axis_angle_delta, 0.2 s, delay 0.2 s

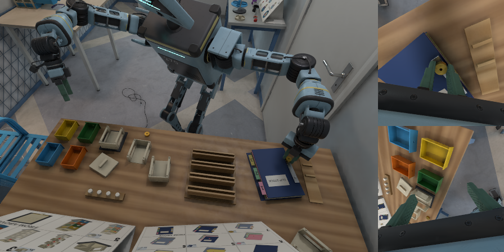R 633 -244 963, 23 34 -91, -50 -76 -41, 100. L 321 705 853, -1 0 -100, 19 98 0, 22. Base. Camera 913 569 1583, -54 -33 -78, -54 84 2

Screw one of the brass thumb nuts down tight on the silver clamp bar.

right position: 0.0 0.0 -0.1; rotation: 0.10 0.99 0.08 0.1
left position: 0.1 -0.1 -0.1; rotation: 0.00 0.00 -1.00 49.6; gripper: 0.0
base: 0.0 0.0 0.0
